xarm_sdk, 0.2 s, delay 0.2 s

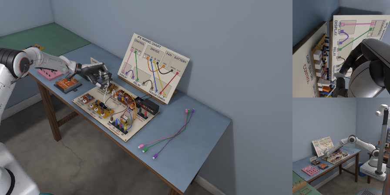R 798 156 901, 17 -85 -49, 99 13 12, 0, tips 25 51 153, 26 79 156, 9 64 89, -14 61 79, -31 60 72. Base. Camera 114 -591 1719, 62 42 -66, 63 -77 11
arm.set_servo_cartesian([798.0, 155.8, 901.3, 166.5, 59.6, 85.6])
arm.set_gripper_position(0)
arm.move_thumb(24.6, 51.1, 153.4)
arm.move_index(26.0, 79.4, 155.6)
arm.move_middle(9.2, 64.3, 88.9)
arm.move_ring(-14.1, 60.7, 79.3)
arm.move_little(-31.1, 59.7, 72.2)
base.move(0.0, 0.0, 0.0)

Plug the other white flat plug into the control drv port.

arm.set_servo_cartesian([799.1, 154.7, 876.0, 174.2, 53.7, 91.9])
arm.move_thumb(26.4, 61.8, 147.9)
arm.move_index(27.9, 69.2, 150.1)
arm.move_middle(9.2, 63.7, 89.5)
arm.move_ring(-14.5, 60.7, 79.5)
arm.move_little(-30.4, 59.4, 72.5)
base.move(-0.2, 0.1, 0.0)
